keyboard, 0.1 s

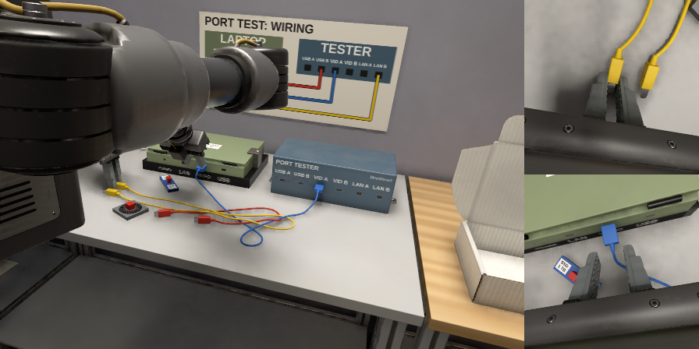R -154 394 914, 17 79 59, 96 0 -28, 30. L -361 460 899, 10 99 -2, -28 1 -96, 12. Base. Camera 476, 2 42 91, 100 -6 0

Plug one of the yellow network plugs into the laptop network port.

L> x12
